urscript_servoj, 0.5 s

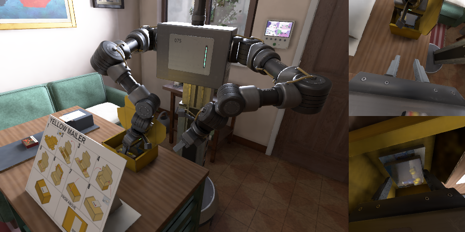R joints 89 -2 -131 95 -70 3 108, 444 -129 35, -9 -39 -92, 98 -21 -1, 83. L joints 82 38 -95 110 -53 8 60, 476 125 159, -12 -57 -81, -98 20 0, 36. Torso joints 813. Base. Camera 1102 347 629, -83 -33 -46, -39 92 4
servoj([1.5548, -0.0412, -2.2930, 1.6556, -1.2202, 0.0474, 1.8911]) # right
rq_move(62) # right
servoj([1.4379, 0.6569, -1.6549, 1.9222, -0.9306, 0.1382, 1.0454]) # left
rq_move(171) # left
set_torso([0.813])
set_base([0.000, 0.000, 0.0000])

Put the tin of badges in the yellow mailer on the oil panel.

servoj([1.7318, 0.1525, -2.2986, 1.9279, -1.2191, -0.0015, 1.7637]) # right
rq_move(46) # right
servoj([1.4384, 0.6532, -1.6553, 1.9199, -0.9315, 0.1374, 1.0465]) # left
set_base([0.000, 0.000, 0.0001])
